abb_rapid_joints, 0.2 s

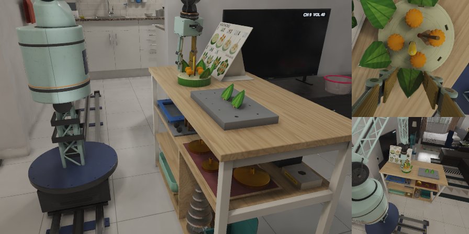R joints 15 47 122 25 16 -148, 637 -123 815, -3 12 -99, -95 -32 -1, 60. Torso joints 165. Camera 218 -1436 1119, 25 88 -40, 96 -27 0
MoveAbsJ [14.9,46.9,122.2,24.7,15.6,-147.6], vmax, fine, tool0;
g_MoveTo 59.7;
Set_torso [164.6];

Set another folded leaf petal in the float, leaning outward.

MoveAbsJ [14.9,47.0,122.2,24.7,15.6,-147.6], vmax, fine, tool0;
g_MoveTo 70.0;
